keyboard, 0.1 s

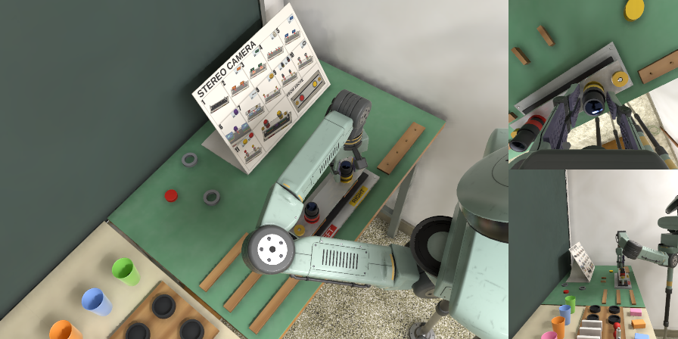R 117 1081 676, 0 100 0, 95 0 31, 45. Base. Camera 2007, -10 84 54, 99 11 0

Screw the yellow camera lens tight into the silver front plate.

> q12
